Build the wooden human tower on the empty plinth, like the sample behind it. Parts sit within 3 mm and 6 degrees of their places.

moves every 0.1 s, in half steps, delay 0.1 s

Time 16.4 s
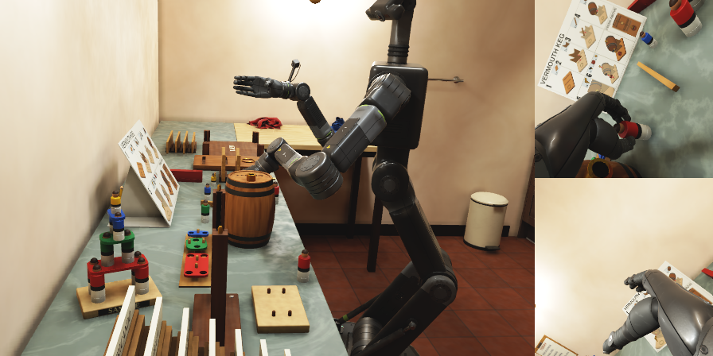C517 R487549688459491409409493541096t515488623i521606624m504606625r487607622l472604602e577616735 L482640631480594474592509462024t515473624i524435625m506435625r490459557l479460552e537593559

L490434520498518499500t501489497l500499499
L485420531500528500500i499505499r499499499
L483412534500532500500m500506498r499499499e467456499
L485410535500534500500t501489497r500498499
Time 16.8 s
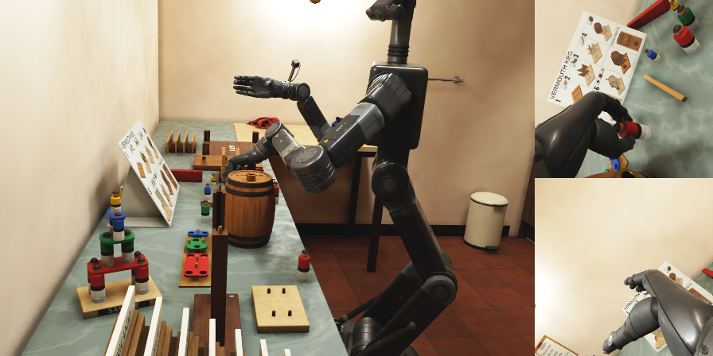C517 R487549688459491409409493541096t515488623i521606624m504606625r487607622l472604602e577616735 L479626635477594476586508450023t515473624i524434625m506434625r490459556l478459551e532588559

L485410535500534500500
L488410534502534501500t501488497r500499500
L488408534502536501500
L487410531503536499500i499506498
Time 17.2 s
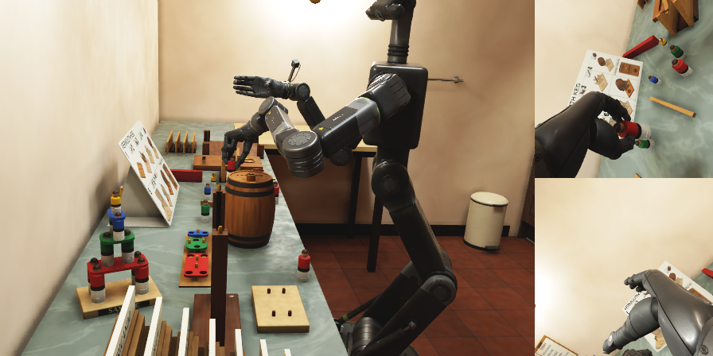C517 R487549688459491409409493541096t515488623i521606624m504606625r487607622l472604602e577616735 L475607643472594483571508430023t516473624i524434625m506434625r490457556l478459551e525578560

L486414529501534498500m500507498
L487420527500530500500
L488430525500526500500
L491448518498520499500
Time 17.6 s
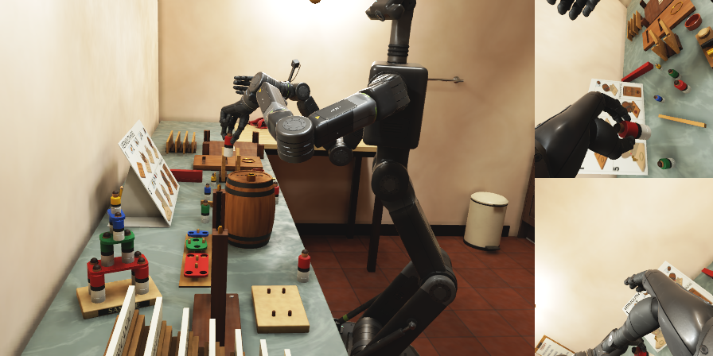C517 R487549688459491409409493541096t515488623i521606624m504606625r487607622l472604602e577616735 L472589650469595491551508415023t516473624i524435625m506435625r490457556l478459551e519570562

L496468509498514499500
L500486504
hold
hold
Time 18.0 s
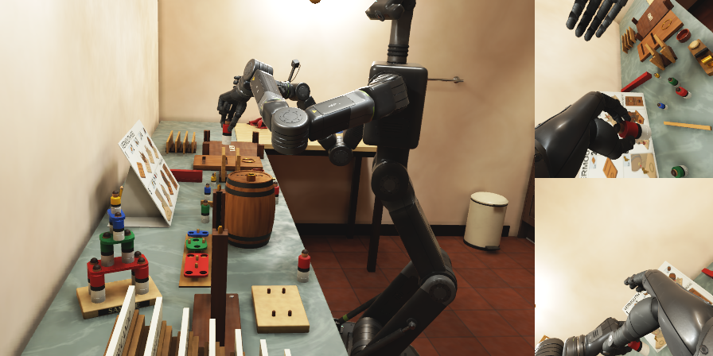C517 R487549688459491409409493541096t515488623i521606624m504606625r487607622l472604602e577616735 L470581652469595493542507409023t516473624i524435625m506435625r490457556l478459551e517566565

hold
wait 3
L504500500
hold
hold
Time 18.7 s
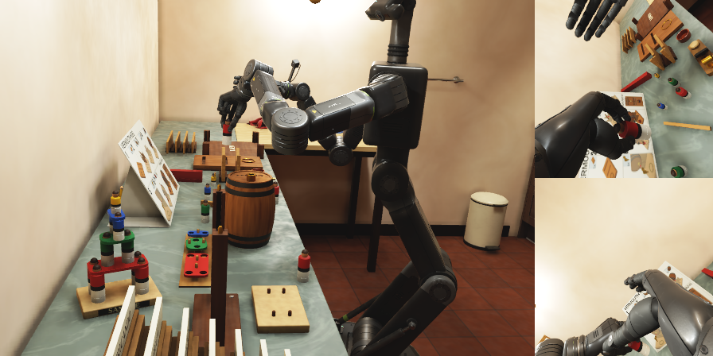C517 R487549688459491409409493541096t515488623i521606624m504606625r487607622l472604602e577616735 L471582652469595493542507409023t516473624i524435625m506435625r490457556l478459551e517566565

hold
B500502501
B498507506
B496515513
B495523519
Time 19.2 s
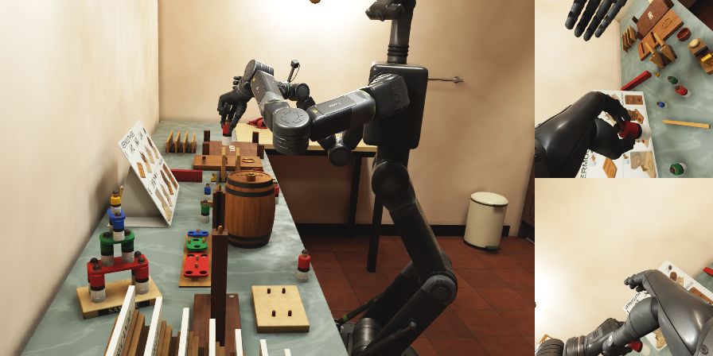C517 R486549686460491409409493540096t515488623i521606624m504606625r487607622l472604602e577616733 L471582650469595492543507410023t516473624i524435625m506435625r490457556l478459551e517566563

B493530525
B490537531
B489544536
B488549540
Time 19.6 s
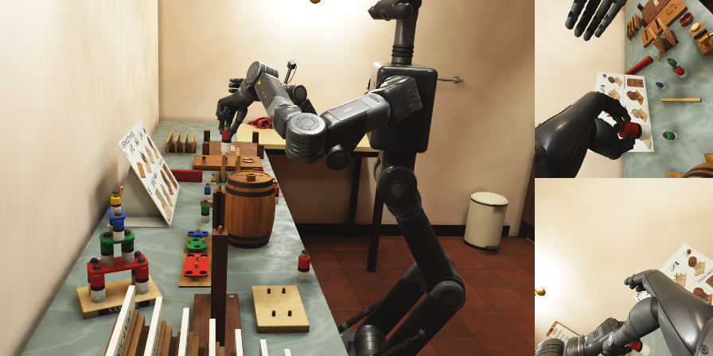C517 R485549661468491406406493532096t515488623i521606624m504606625r487607622l472604602e572616718 L472582623470595490550507414023t516473624i524435625m506435625r490457556l478459551e525566544

B486553544
B484557548
B484559549
L504496497 B483561551
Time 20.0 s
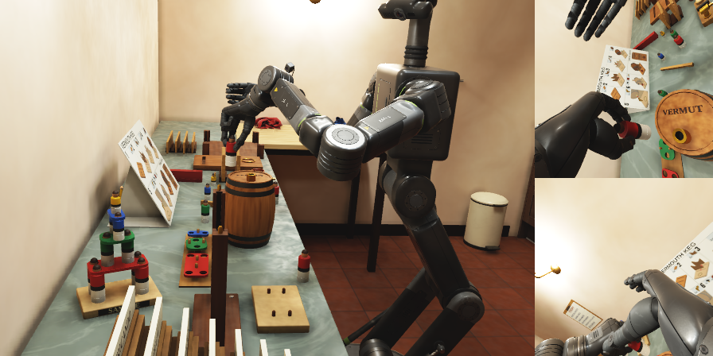C517 R487549620481491402402493519096t515488623i521606624m504606625r487607622l472604602e566616690 L480582581471595486562507422023t516473624i524435625m506435625r490457556l478459551e542566511

B483562552
B483562552
B484561551
B484558549
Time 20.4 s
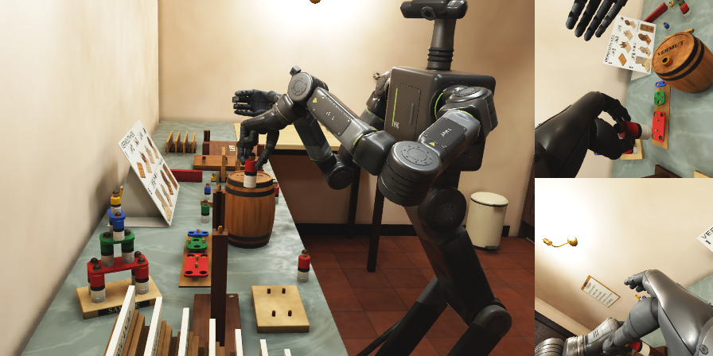C517 R497549574497492400400493503096t515488623i521606624m504606625r487607622l472604602e563616656 L496582535474595482573507432023t516473624i524435625m506435625r490457556l478459551e569566476

B485556546
B486552543
Lt502487497 B488546539
B490541535
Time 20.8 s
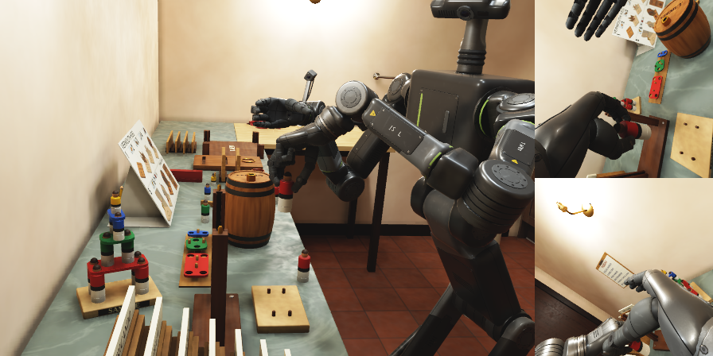C517 R512549536511492401401493490096t515488623i521606624m504606625r487607622l472604602e565616625 L516582496476595478582508443023t516473624i524435625m506435625r490457556l478459551e596566448

B492534528
B493528523
B495521517
B497513511
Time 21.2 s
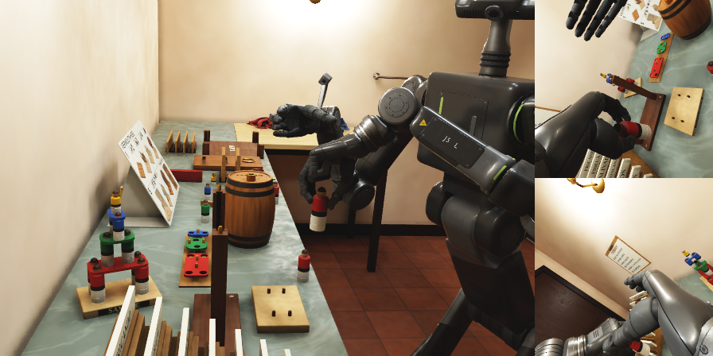C517 R522549514519492402402493481096t515488623i521606624m504606625r487607622l472604602e569616606 L530582475478595477586507450023t516473624i524435625m506435625r490457556l478459551e616566432

hold
hold
hold
hold
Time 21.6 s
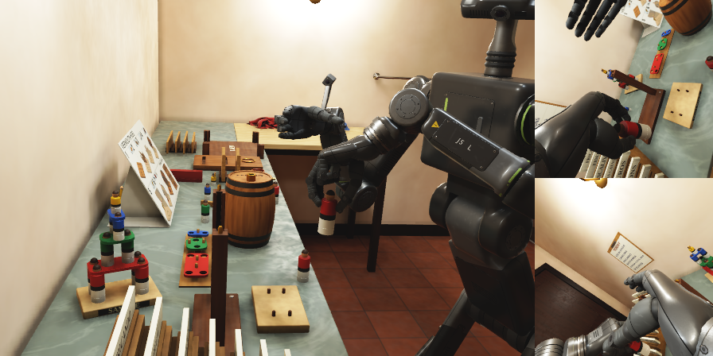C517 R524549512520491402402493480096t515488623i521606624m504606625r487607622l472604602e570616602 L532582473479595476587507451023t516473624i524435625m506435625r490457556l478459551e620566429

hold
hold
hold
hold
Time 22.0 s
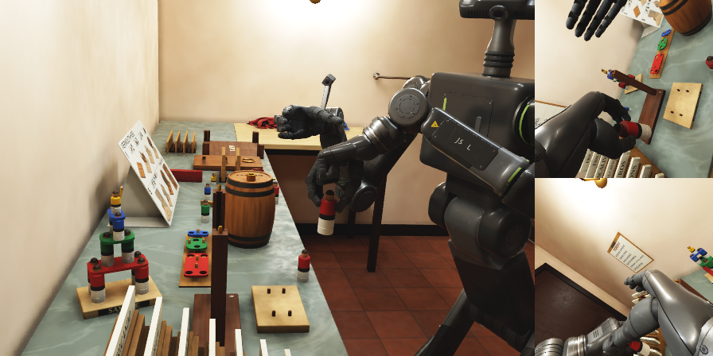C517 R524549511520492402402493480096t515488623i521606624m504606625r487607622l472604602e570616602 L532582472479595476587507451023t516473624i524435625m506435625r490457556l478459551e621566429

hold
L491518509500506500500
L481540515500514500500
L470560521501524498500
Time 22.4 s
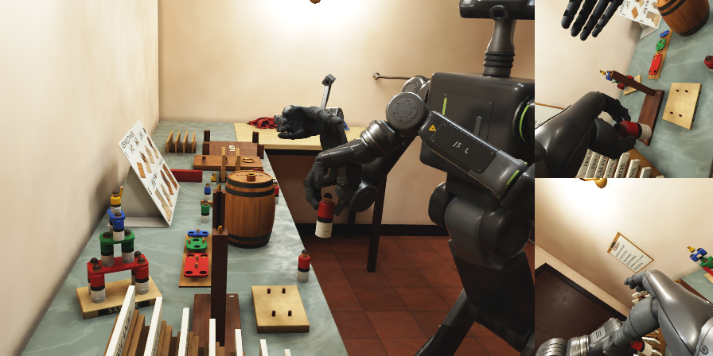C517 R524549511520491402402493480096t515488623i521606624m504606625r487607622l472604602e570616602 L531585473478595477585507449023t516473624i524435625m506435625r490457556l478459551e621567429

L461572525501530498500
L458580526501532498500
L459584529500532500500t500487497
L459584529500532500500
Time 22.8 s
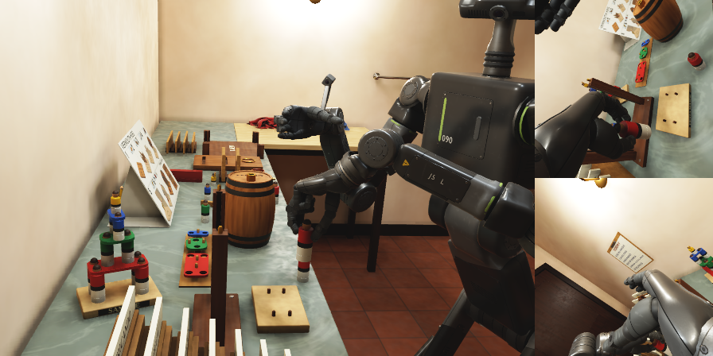C517 R524549511520491402402493480096t515488623i521606624m504606625r487607622l472604602e570616602 L522601479475595483572506431023t516473624i524435625m506435625r490457556l478459551e617573433

L462584528499532502500
L465580525499530502500
L472574522501526503500
L477556515501522503500
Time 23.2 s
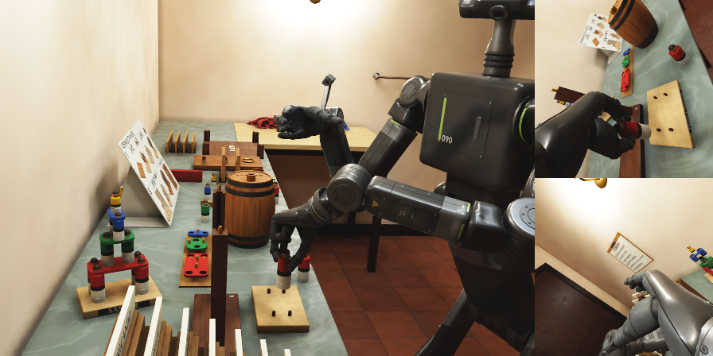C517 R524549511520491402402493480096t515488623i521606624m504606625r487607622l472604602e570616602 L513620484472595489554506416023t516473624i524435625m506435625r490457556l478459551e611580441

L485540513499516502500
L494518508499508502500
L501504503
hold
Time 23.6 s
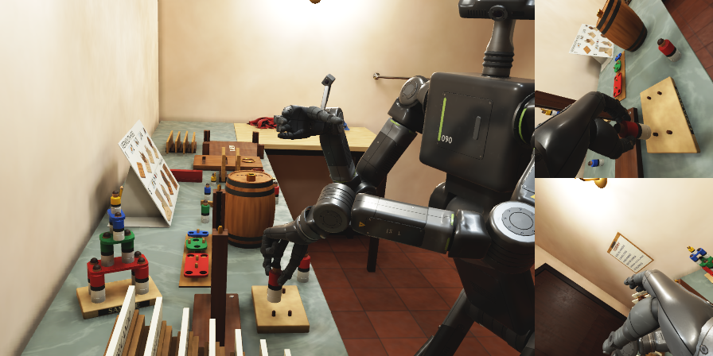C517 R524549512520491402402493480096t515488623i521606624m504606625r487607622l472604602e570616602 L510627487470595492546507412023t516473624i524435625m506435625r490457556l478459551e607584446

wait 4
L502496501
hold
hold
L502496501
hold
hold
L500506500499500497500
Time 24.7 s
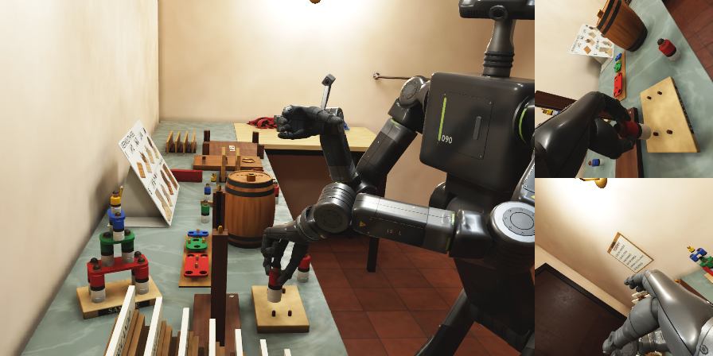C517 R524549511520491402402493480096t515488623i521606624m504606625r487607622l472604602e570616602 L510627486470595492546507412023t516473624i524435625m506435625r490457556l478459551e607584446

L500516500
L500520500500500496500
L500520500
L500516500
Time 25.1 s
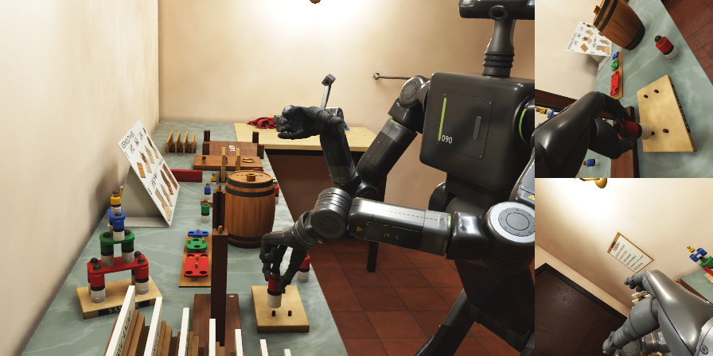C517 R524549511520491402402493480096t515488623i521606624m504606625r487607622l472604602e570616602 L510631486473596492546505412023t516473624i524435625m506435625r490457556l478459551e606585447

L502512501
L502510501
L502512501
L502514501
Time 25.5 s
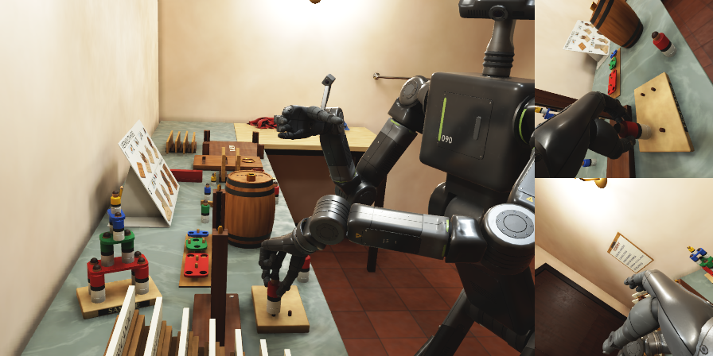C517 R524549511520491402402493480096t515488623i521606624m504606625r487607622l472604602e570616602 L510634486473596492547505412023t516473624i524435625m506435625r490457556l478459551e606586448

L502512501
hold
hold
L502498501
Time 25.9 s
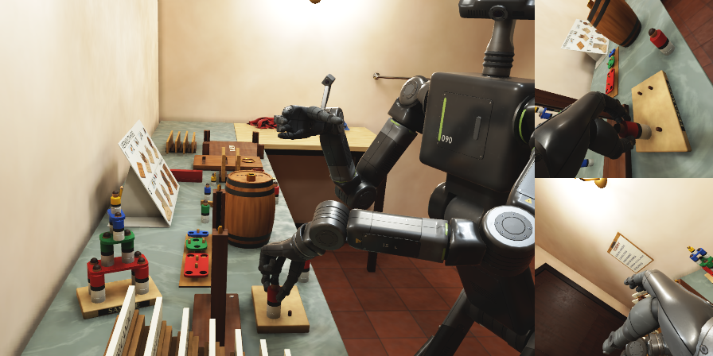C517 R524549511520491402402493480096t515488623i521606624m504606625r487607622l472604602e570616602 L510636486473596492546505412023t516473624i524435625m506435625r490457556l478459551e606587449

hold
Lt500490497i499504499m500504498
Lt500497500i500501500m500502500
Lt500501500i500499500m500499500
Lt500501500i500499500m500499500
Lt500501500i500498500m500498500
Lt500502500i500497500m500498500
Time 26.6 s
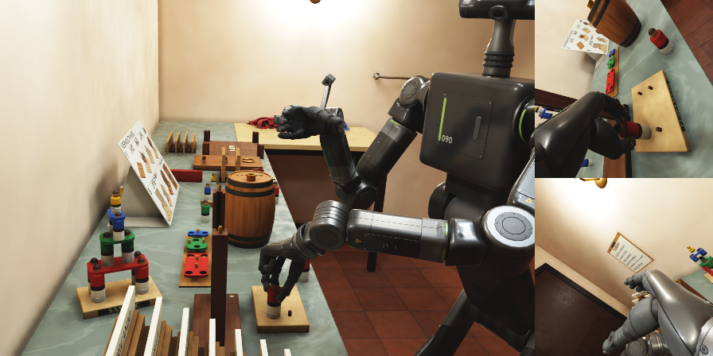C517 R524549511520491402402493480096t515488623i521606624m504606625r487607622l472604602e570616602 L510636486473596492546505412027t516475625i524433625m506433625r490457556l478459551e606587449

Lt500505500i500494500m500494500r500501501l500501501
Lt500506500i500494500m500493500r500500503l501502503
Li500495500m500494500r500501505l501501505
Lr500501503l500501503
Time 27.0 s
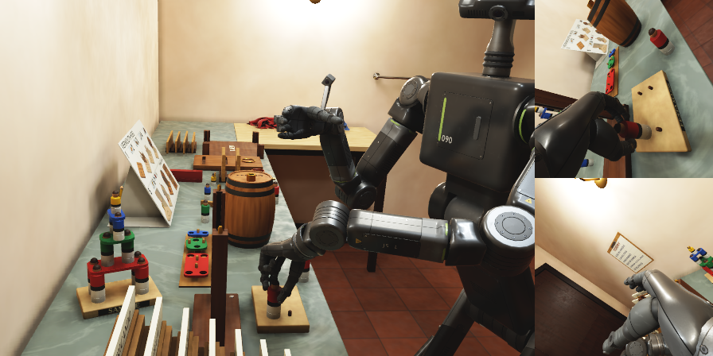C517 R524549511520491402402493480096t515488623i521606624m504606625r487607622l472604602e570616602 L510636486473596492546505412037t516479625i524428625m506428625r490457557l478460552e606587449

Lt499501500r500503504
Lr500501504l500500502
Lr500501505
Lr500500502
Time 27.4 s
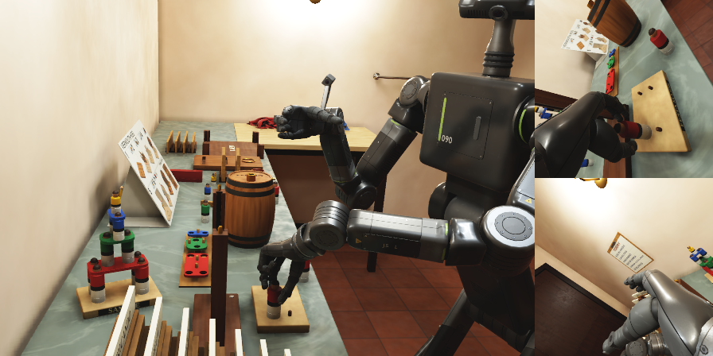C517 R524549511520491402402493480096t515488623i521606624m504606625r487607622l472604602e570616602 L510636486473596492546505412042t515482625i524425625m507425625r490460563l478461556e606587449

Lr500500502l500500502
Lr500500501
hold
L502494501t500501500i500499501m500499500l501500501
L502482501
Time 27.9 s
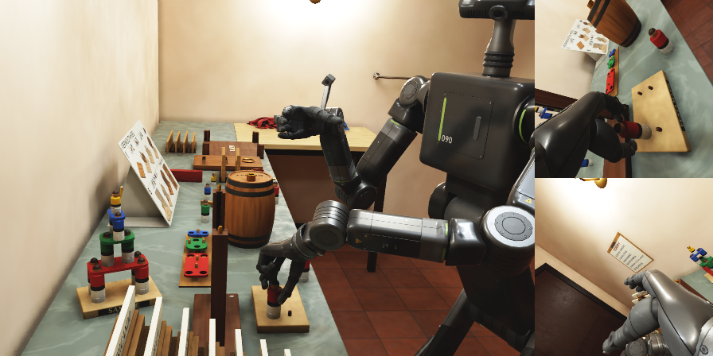C517 R524549511520491402402493480096t515488623i521606624m504606625r487607622l472604602e570616602 L510636486473596492546505412042t515482625i524425625m507425625r490460566l478461559e606587449

L502468501i500499500
L505452504500502500500
L507444512500504500500e495474484
L522444537499514502500
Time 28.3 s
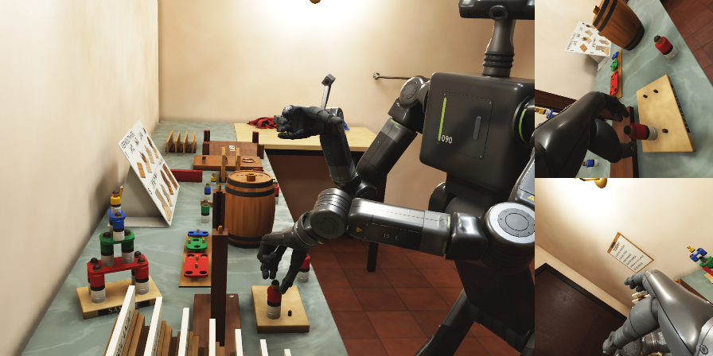C517 R524549511520491402402493480096t515488623i521606624m504606625r487607622l472604602e570616602 L510629487472596492546506411044t515482625i524424625m507424625r490460566l479461559e606585448

L537452561499524502500
L544470579499530502500
L542488587500530504500
L537506594500528504500
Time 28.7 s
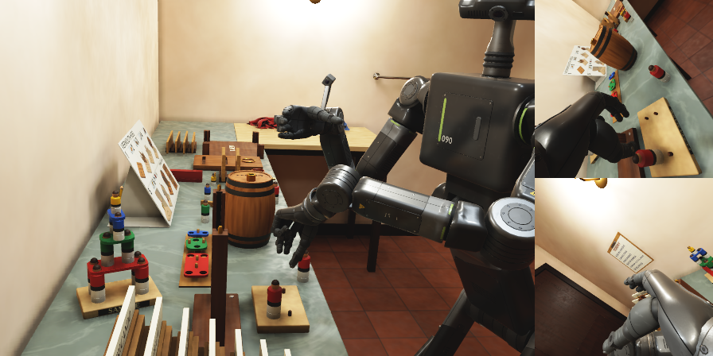C517 R524549511520491402402493480096t515488623i521606624m504606625r487607622l472604602e570616602 L518621500470595496529505404044t515482625i524424625m507424625r490460566l479461559e606582446

R502498501 L533518592503524504500
L530522593503522504500
L531522591503522504500
L531520587501522503500
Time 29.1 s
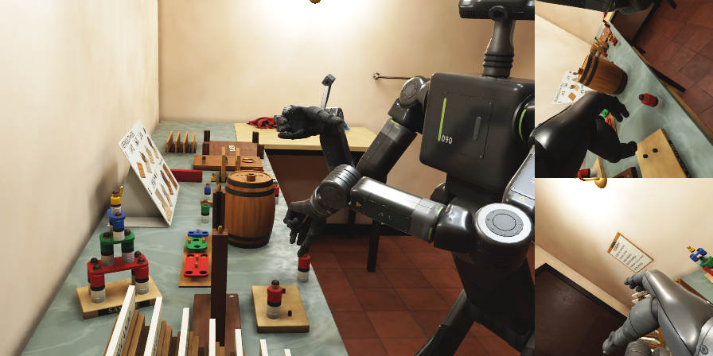C517 R524549511520491402402493480096t515488623i521606624m504606625r487607622l472604602e570616602 L524625521467594503511507401044t515482625i524424625m507424625r490460566l479461559e604587451

L527518576502520501500
L522514560502516501500
L516510544502512501500
L509504522
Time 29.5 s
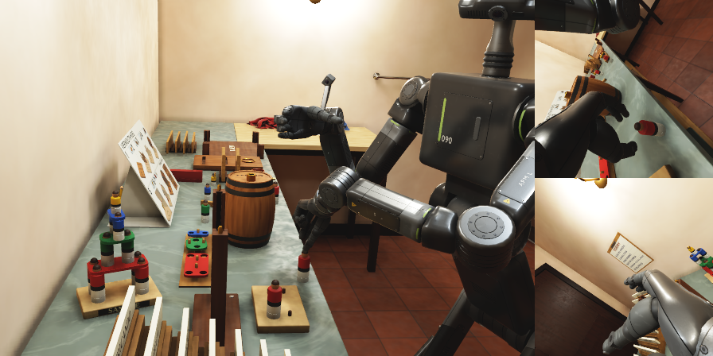C517 R524549512520491402402493480096t515488623i521606624m504606625r487607622l472604602e570616602 L530629536466594508497508400044t515482625i524424625m507424625r490460566l479461559e601591458

hold
hold
hold
hold
L501518498
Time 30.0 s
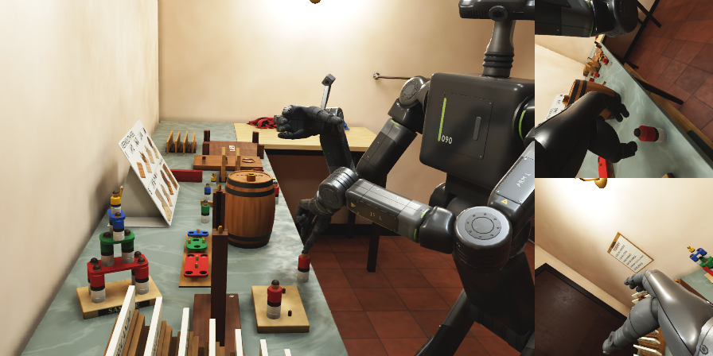C517 R524549512520491402402493480096t515488623i521606624m504606625r487607622l472604602e570616602 L530629537466594509496508400044t515482625i524424625m507424625r490460566l479461559e601591459

L500536496
L501540498
L501536498
L503534499
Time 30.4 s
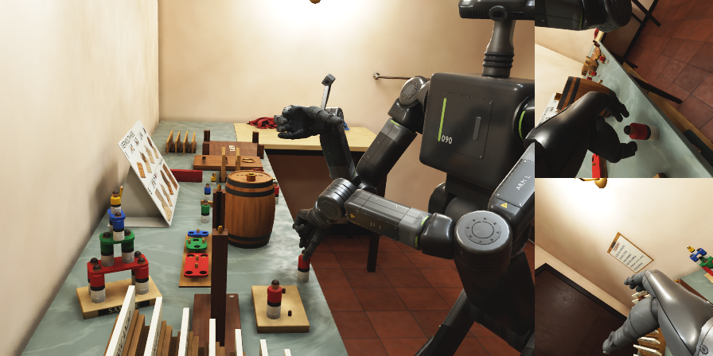C517 R524549512520491402402493480096t515488623i521606624m504606625r487607622l472604602e570616602 L530637537467594509496509400044t515482625i524424625m507424625r490460566l479461559e602594461

L503530499
L502516501
hold
hold
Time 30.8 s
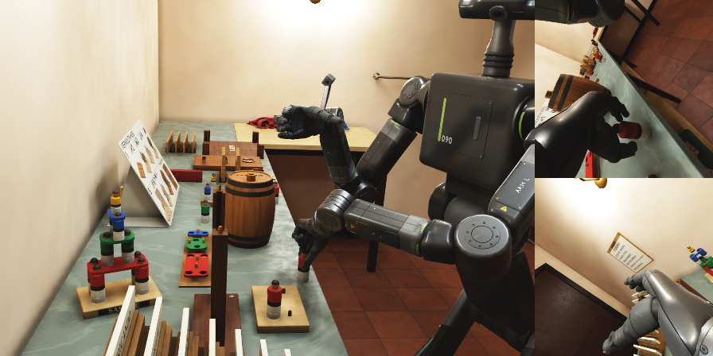C517 R524549512520491402402493480096t515488623i521606624m504606625r487607622l472604602e570616602 L530642537467594509496509400044t515482625i524424625m507424625r490460566l479461559e603596462

hold
Lt500494500i500505500m500505500
hold
Lt500494500i500505500m500505500
Lt500495500i500505500m500505500
Lt500495500i500505500m500505500
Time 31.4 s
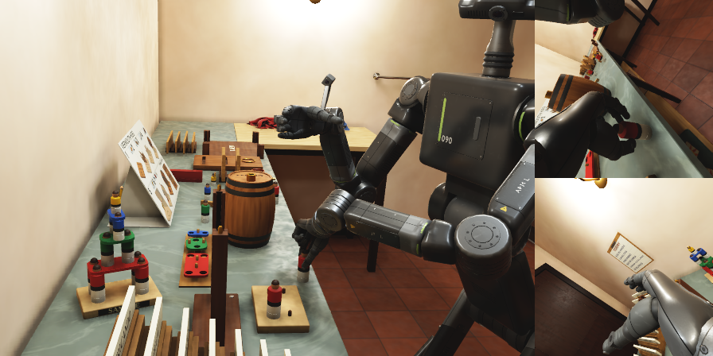C517 R524549512520491402402493480096t515488623i521606624m504606625r487607622l472604602e570616602 L530642537467594509496509400033t515477625i524429625m507429625r490460566l479461559e603596462

Lt500495500i500505500m500506500
Lt500499500i500505500m500501500
Lt500498499i500501500m500501499
Lt501492498i499502499m500503498r500500499
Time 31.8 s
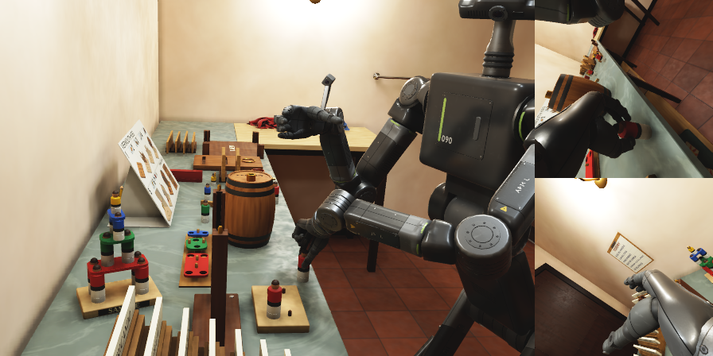C517 R524549512520491402402493480096t515488623i521606624m504606625r487607622l472604602e570616602 L530642537466594509496509400026t515474625i524434626m507433626r490460566l479461559e603596462

Lt501487497i499504499m500506498r500500497l500500498
Lt501485496i499506498m499507498
Lr500500497l501500497
Lr500500497
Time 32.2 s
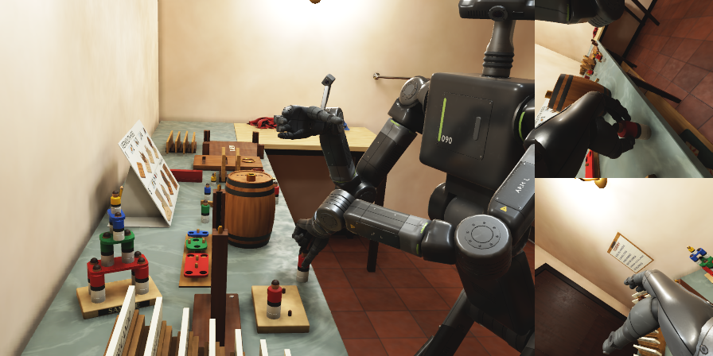C517 R524549512520491402402493480096t515488623i521606624m504606625r487607622l472604602e570616602 L530642537467594509496508400024t515472624i524434625m506433625r490460564l479461558e603596462

Lm500507498r500500497l501499498
Lt501487497r500500497l500500498
hold
Li499507499r500500497l500500498
L502490501
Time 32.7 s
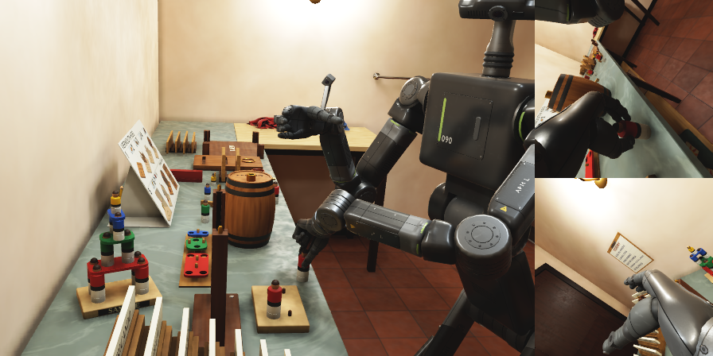C517 R524549512520491402402493480096t515488623i521606624m504606625r487607622l472604602e570616602 L530642537467594509496509400023t515472624i524434625m506434625r490460560l479460554e603596462

L502474501e493484492
L499464488i499506498r499499499l500499498
L495460473500496500500
L493464450503492499500
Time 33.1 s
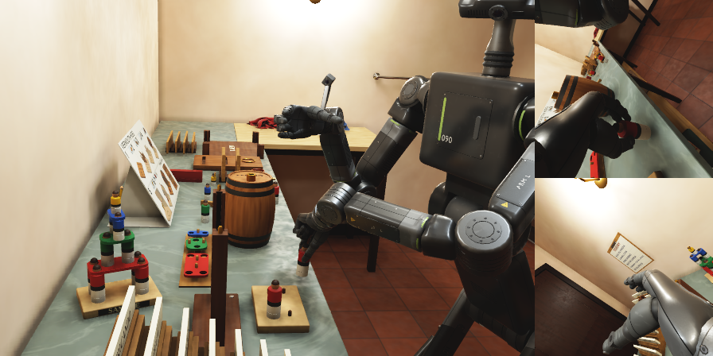C517 R524549512520491402402493480096t515488623i521606624m504606625r487607622l472604602e570616602 L529637535466594509496508400023t515472624i524434625m506434625r490460557l479459552e602593460

L488466425503486499500m500506498r500499499l500499499
L485470408503482499500
L483472403503480499500
L483478403503478499500r500498499
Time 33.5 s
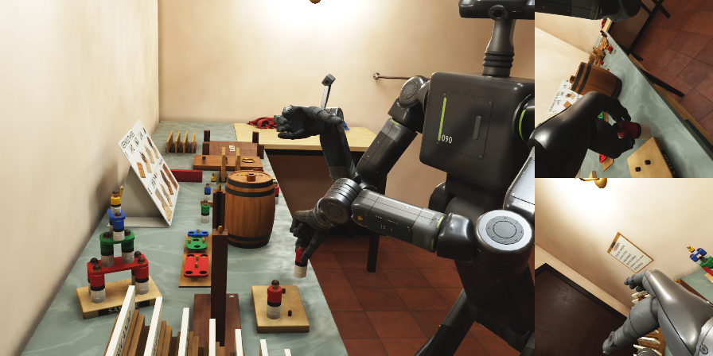C517 R524549512520491402402493480096t515488623i521606624m504606625r487607622l472604602e570616602 L526630519466594507508510401023t515472624i524434625m506434625r490459556l478458551e606590452

L483484403501476498500
L485492408499478497500
L486494411498482499500
L488494425497486501500
